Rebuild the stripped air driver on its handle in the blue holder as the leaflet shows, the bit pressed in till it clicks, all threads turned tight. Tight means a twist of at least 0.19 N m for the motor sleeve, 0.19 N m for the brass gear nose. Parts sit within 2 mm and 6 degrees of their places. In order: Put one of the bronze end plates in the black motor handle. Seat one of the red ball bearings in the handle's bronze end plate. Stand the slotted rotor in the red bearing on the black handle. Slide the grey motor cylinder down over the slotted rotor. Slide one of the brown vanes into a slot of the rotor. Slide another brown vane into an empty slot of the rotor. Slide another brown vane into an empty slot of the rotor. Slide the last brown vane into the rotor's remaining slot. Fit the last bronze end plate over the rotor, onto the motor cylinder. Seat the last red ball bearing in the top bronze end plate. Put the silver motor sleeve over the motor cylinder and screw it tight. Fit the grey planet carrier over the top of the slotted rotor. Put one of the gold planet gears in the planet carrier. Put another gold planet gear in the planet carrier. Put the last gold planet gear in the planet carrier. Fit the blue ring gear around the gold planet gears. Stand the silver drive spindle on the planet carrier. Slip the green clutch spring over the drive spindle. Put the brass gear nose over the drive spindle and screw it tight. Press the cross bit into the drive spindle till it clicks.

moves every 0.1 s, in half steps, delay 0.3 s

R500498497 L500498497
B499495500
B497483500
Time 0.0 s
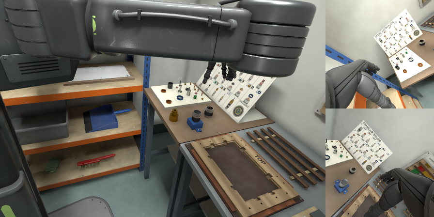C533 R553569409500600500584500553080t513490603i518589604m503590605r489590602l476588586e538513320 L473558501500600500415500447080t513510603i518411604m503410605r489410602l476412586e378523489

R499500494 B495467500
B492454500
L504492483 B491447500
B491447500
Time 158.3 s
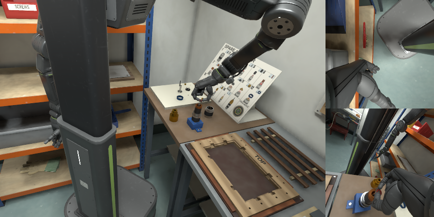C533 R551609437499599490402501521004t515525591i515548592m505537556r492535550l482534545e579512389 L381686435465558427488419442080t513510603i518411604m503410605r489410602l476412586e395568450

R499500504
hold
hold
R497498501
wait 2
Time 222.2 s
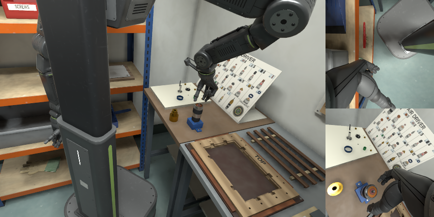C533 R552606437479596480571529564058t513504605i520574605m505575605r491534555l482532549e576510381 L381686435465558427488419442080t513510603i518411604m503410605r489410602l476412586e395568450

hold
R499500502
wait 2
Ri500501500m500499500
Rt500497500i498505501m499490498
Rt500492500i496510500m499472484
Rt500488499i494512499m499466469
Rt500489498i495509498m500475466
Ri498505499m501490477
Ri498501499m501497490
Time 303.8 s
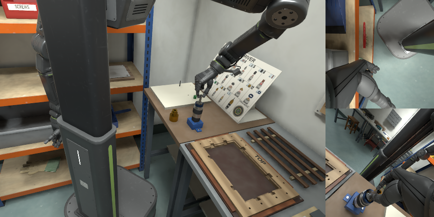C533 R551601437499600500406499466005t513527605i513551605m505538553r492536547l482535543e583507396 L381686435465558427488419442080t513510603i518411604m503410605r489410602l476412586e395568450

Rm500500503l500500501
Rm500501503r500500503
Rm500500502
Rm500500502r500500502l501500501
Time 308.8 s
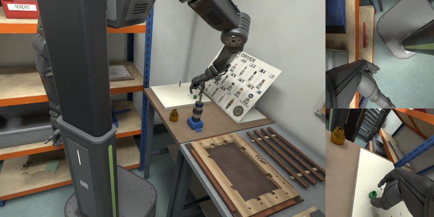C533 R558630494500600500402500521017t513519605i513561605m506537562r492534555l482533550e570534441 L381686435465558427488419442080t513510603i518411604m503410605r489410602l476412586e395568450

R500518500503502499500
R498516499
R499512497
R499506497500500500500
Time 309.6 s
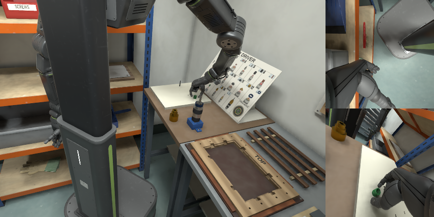C533 R559634494500600500402500522017t513519605i513561605m506537562r492534555l482533550e567538442 L381686435465558427488419442080t513510603i518411604m503410605r489410602l476412586e395568450

hold
Rt500506500i500495500
hold
Ri500495500
Rt500504500i500495500
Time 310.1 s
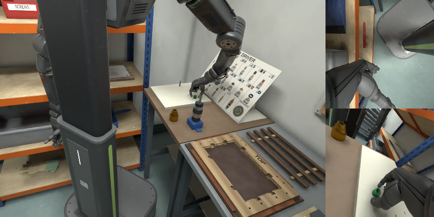C533 R559634494500600500402500522017t513519605i513561605m506537562r492534555l482533550e567538443 L381686435465558427488419442080t513510603i518411604m503410605r489410602l476412586e395568450

Rt500504500i500495500
Rt499504500i500495500
Rt500501500i500498500
Rt500505498i501494498l500500499
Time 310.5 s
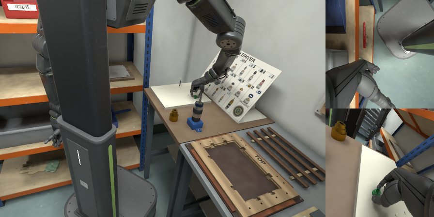C533 R559634494500600500402500522008t513525605i513555605m506537562r492534555l482533550e567538443 L381686435465558427488419442080t513510603i518411604m503410605r489410602l476412586e395568450

Rt501509497i502490497m500500497r500500497l501500498
hold
R498494499t501510497l501500498
R498484499m500500497r500500498l500500498
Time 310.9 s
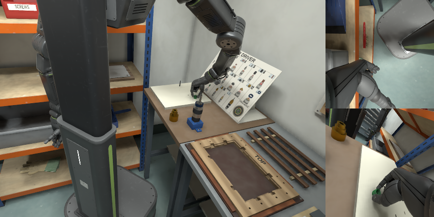C533 R559634494500600500402500522005t513526604i513552605m506537562r492534555l482533550e567538443 L381686435465558427488419442080t513510603i518411604m503410605r489410602l476412586e395568450

R499468497r500500498l500500498
R498452493t501509498m500500497r500500498l500500498
R499436485e546446468
R496422472m500500498r500500498l500501498
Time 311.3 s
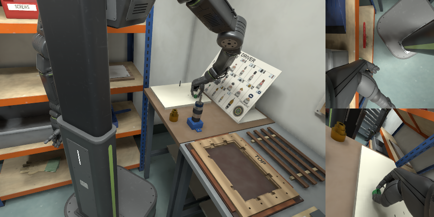C533 R559633494500600500402500521004t513527604i514552606m506537558r492534552l482533547e567537442 L381686435465558427488419442080t513510603i518411604m503410605r489410602l476412586e395568450

R494410454
R489402436m500500498r500501498l500501498
R488402419
R485408407e535426396
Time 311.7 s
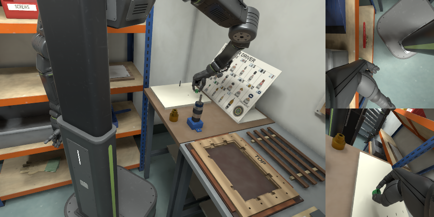C533 R559624492500600500402500522004t513527604i514552606m506537556r492534550l482533545e574529437 L381686435465558427488419442080t513510603i518411604m503410605r489410602l476412586e395568450

R485416396i501490497m500501499r499501499l500501499e524432392
R484424392e513438387
R484434386e501448383
R483442381
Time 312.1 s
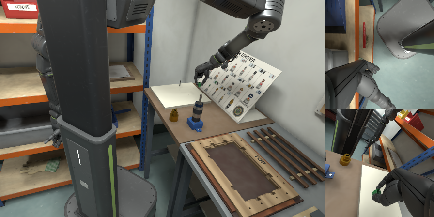C533 R557606478501600501402501522004t513527604i514551606m506537554r492535548l482534543e583517421 L381686435465558427488419442080t513510603i518411604m503410605r489410602l476412586e395568450

R483450381499500504500
R482460383
R484474392
R486488405
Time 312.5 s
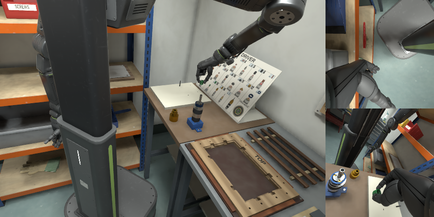C533 R555596461501600501402500522005t513527604i513551606m506538553r491535547l482535543e584507401 L381686435465558427488419442080t513510603i518411604m503410605r489410602l476412586e395568450

R489504427
R494520454t502510497i501491497r500501499
R495524477
hold
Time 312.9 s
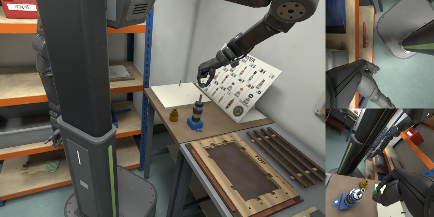C533 R552591441499600501402499522005t513527604i513551606m506538553r491535547l482535543e579501383 L381686435465558427488419442080t513510603i518411604m503410605r489410602l476412586e395568450

R499506497
hold
hold
hold
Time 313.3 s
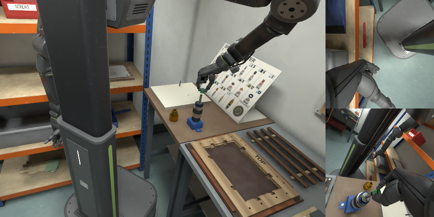C533 R552594437499600501402499522004t514527604i513551605m506538553r491536547l482535542e578501381 L381686435465558427488419442080t513510603i518411604m503410605r489410602l476412586e395568450

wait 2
R499500504
hold
R497500503
hold
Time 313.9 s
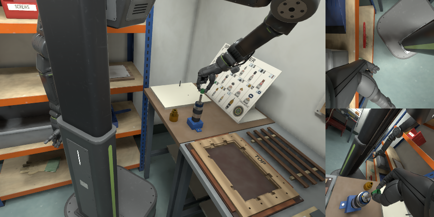C533 R552594436499600501402499522004t514527604i513551605m506538553r491536547l482535542e577501381 L381686435465558427488419442080t513510603i518411604m503410605r489410602l476412586e395568450

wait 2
R498502499497500497500
R496504499495500494500t500509497
R494504498494500492500
R492504499494500492500
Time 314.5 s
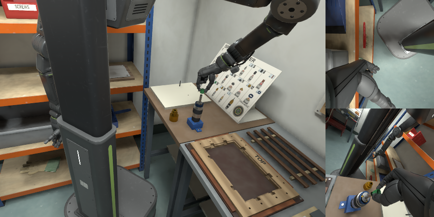C533 R552594437499600501402499522004t514527604i513551605m506538553r491536547l482535542e578501381 L381686435465558427488419442080t513510603i518411604m503410605r489410602l476412586e395568450

R494504500
R496506499
R498506499
R498506499
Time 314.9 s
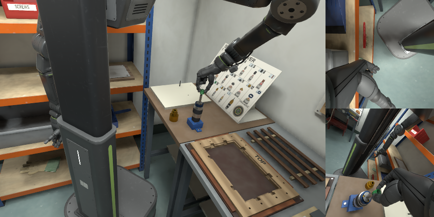C533 R551595436502600498402502522004t513527604i513551605m506538553r491536547l482535542e578501381 L381686435465558427488419442080t513510603i518411604m503410605r489410602l476412586e395568450

R499506502
R499506502
hold
R497502501
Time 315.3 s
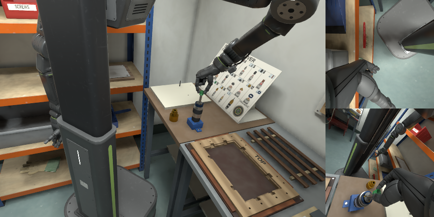C533 R551596436504600497402504522005t513527604i513551605m506538553r491536547l482535542e578502382 L381686435465558427488419442080t513510603i518411604m503410605r489410602l476412586e395568450

hold
hold
hold
hold
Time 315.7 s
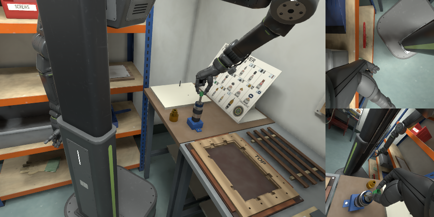C533 R551597436504600497402504522005t513527604i513551605m506538553r491536547l482535542e579502383 L381686435465558427488419442080t513510603i518411604m503410605r489410602l476412586e395568450

R498504499
R498510499
R498516499
R497520501
R499522502
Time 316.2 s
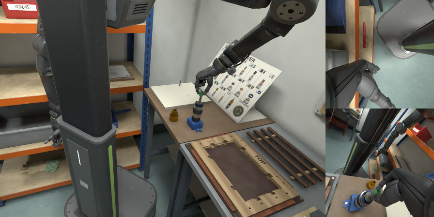C533 R551598436504600497403504522005t513527604i513551605m506538553r491536547l482535542e579502383 L381686435465558427488419442080t513510603i518411604m503410605r489410602l476412586e395568450

R499522502
R498520499
R498518499
R498516499
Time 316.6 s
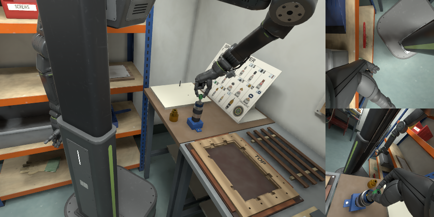C533 R551601436504600497402504522005t513527604i513551605m506538553r491536547l482535542e579503385 L381686435465558427488419442080t513510603i518411604m503410605r489410602l476412586e395568450

R497512501
hold
hold
R500500500
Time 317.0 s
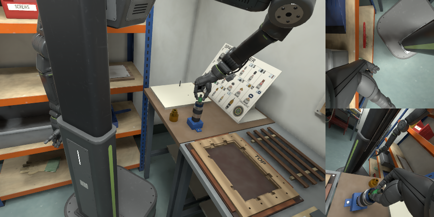C533 R551605436504600497402504522005t513527604i513551605m506538553r491536547l482535542e580505387 L381686435465558427488419442080t513510603i518411604m503410605r489410602l476412586e395568450

hold
hold
hold
hold
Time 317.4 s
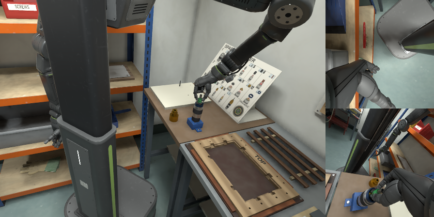C533 R551605436504600497402504522005t513527604i513551605m506538553r491536547l482535542e580505388 L381686435465558427488419442080t513510603i518411604m503410605r489410602l476412586e395568450

Rt500505499i501495499
Rt501500500i500499500
Rt500499500i500501500
Rt500498500i500501500
Rt500498500i500502500
Rt500498500i500503500
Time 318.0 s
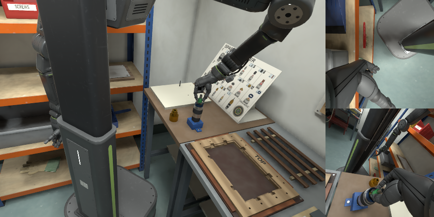C533 R551605436504600497402504522006t513527604i513552606m506538553r491536547l482535542e580505388 L381686435465558427488419442080t513510603i518411604m503410605r489410602l476412586e395568450

Rt500497500i500504500m500500501r500499501l500500501
Rm500501503
Rm500498506r500500504l500499503
Rt499499500m500498506r500499503l501498505
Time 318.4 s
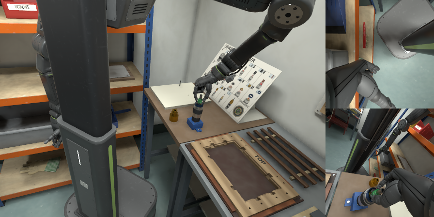C533 R551605436504600497402504522009t513524605i513554606m506538553r491536547l482535542e580505388 L381686435465558427488419442080t513510603i518411604m503410605r489410602l476412586e395568450

Rr500499506
Rm500499503r500499504l500500503
R497496501m500500502r500501503l500500501
R497488501r500500502l500500501
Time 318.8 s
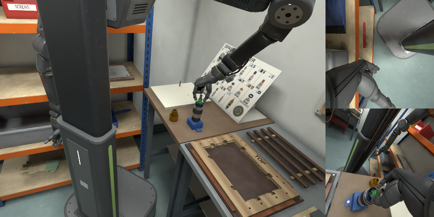C533 R551605436504600497402504522012t513522605i513557606m506536559r492535550l482533547e580505388 L381686435465558427488419442080t513510603i518411604m503410605r489410602l476412586e395568450

R497476501l500500501
R498464499m499501501
R498458499
R498454499
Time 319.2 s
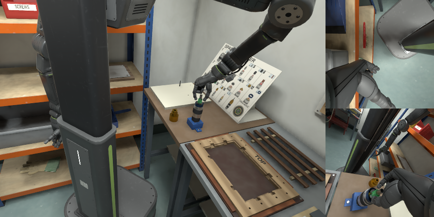C533 R551604436504600497402504522012t513522605i513557606m506536561r492534555l482533549e580505387 L381686435465558427488419442080t513510603i518411604m503410605r489410602l476412586e395568450

R497462501
R497476501
hold
hold
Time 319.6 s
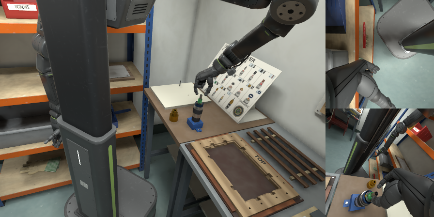C533 R551597436504600497403504522013t512522605i513557606m505537562r492534555l482533549e579502383 L381686435465558427488419442080t513510603i518411604m503410605r489410602l476412586e395568450

hold
hold
Rt500497501i500504501m500500504
Rt500487501i500515501m500503517
Rt500476500i503522500m499521535
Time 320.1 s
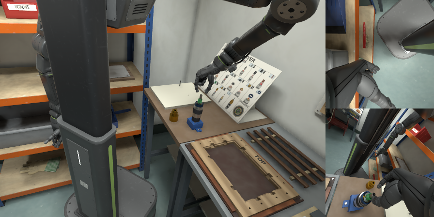C533 R551595436504600497403504522013t512522605i513557606m505537562r492534555l482533549e578501382 L381686435465558427488419442080t513510603i518411604m503410605r489410602l476412586e395568450

Rt500473498i506525498m499541538
Rt500480497i505518497m500542524
Ri504509498m502531506
Rm502518500
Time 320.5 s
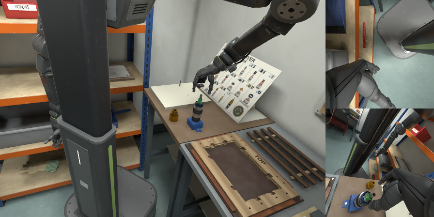C533 R551595436504600497402504522034t512510606i514571607m504540582r492534555l482533549e578501382 L381686435465558427488419442080t513510603i518411604m503410605r489410602l476412586e395568450

hold
hold
Rm500501500
R493490502499496496500t500511502i500495501m500495500l501499501
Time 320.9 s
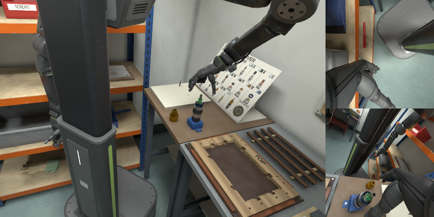C533 R551595436504600497402504522080t512490603i520589604m505587605r492534555l482533549e578501382 L381686435465558427488419442080t513510603i518411604m503410605r489410602l476412586e395568450

R484472505499492491500i500489501m500489500
R462472513498486487500i500488501m500489500
R436490522497480482500t500505500i500496500m500495500
R418524528498478479500t500503500i500497500m500496500
R408556534501476477500t500503500i500499500m500498500l500500499e533550609
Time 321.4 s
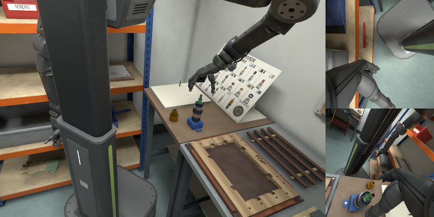C533 R550594436506600497402506520074t512497604i520583606m506584606r492534555l482533550e578501381 L381686435465558427488419442080t513510603i518411604m503410605r489410602l476412586e395568450

R412584533502478480500t500501500i500500499l500501500e527566628
R424600528504480482500t500502500i500501500
R441604519502484486500t500507500i500498500m500497499r500500499l500500499
R457598509501488490500t500501500i500498500m500499500r500499500l500499500
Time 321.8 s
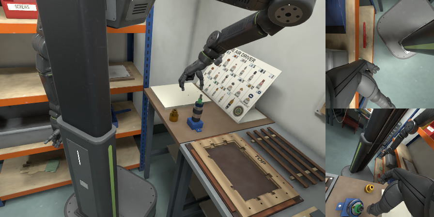C533 R541595440516599496402516510062t512502605i520577606m506578606r492534555l482532550e581505390 L381686435465558427488420442080t513510603i518411604m503410605r489410602l476412586e395568450

R473582504502490492500t500498500i500499500
R485564501r500500501l500500501
R494544500
R497524501501498498500
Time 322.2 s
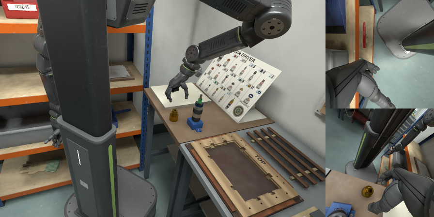C533 R528613445527596499404527498056t512507605i520575605m506575605r492534555l482533549e582519410 L381686435465558427488419442080t513510603i518411604m503410605r489410602l476412586e395568450

hold
hold
hold
hold
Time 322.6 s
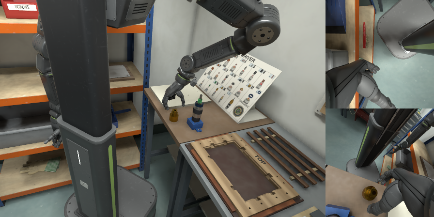C533 R527622445529596501404529496060t512503605i520576605m506576606r492534556l482533550e580525415 L381686435465558427488419442080t513510603i518411604m503410605r489410602l476412586e395568450

hold
R501498498
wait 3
R498510499
R500520500
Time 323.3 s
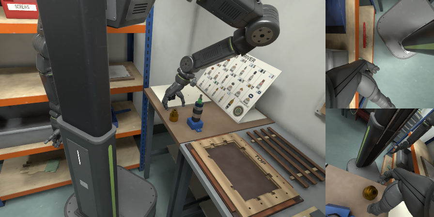C533 R527622445529596501405529495060t512503605i520576605m506576606r492534556l482533550e580525415 L381686435465558427488419442080t513510603i518411604m503410605r489410602l476412586e395568450

R500532500
R497538501
R497544501
R499544502502500501500
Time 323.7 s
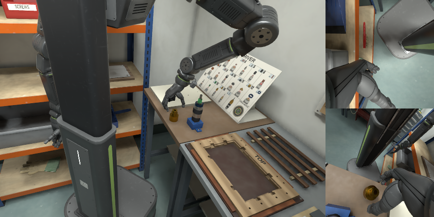C533 R527625445529596501405529495060t512503605i520576605m506576606r492534556l482533550e580526415 L381686435465558427488419442080t513510603i518411604m503410605r489410602l476412586e395568450

R499540502
R499534502
R498526499
R498520499
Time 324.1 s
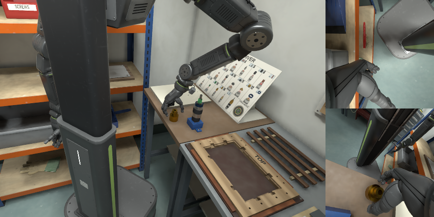C533 R527632445529596501404529495060t512503605i520576605m506576606r492534556l482533550e578530418 L381686435465558427488419442080t513510603i518411604m503410605r489410602l476412586e395568450

hold
hold
hold
Rt500501500i500498500m500497500
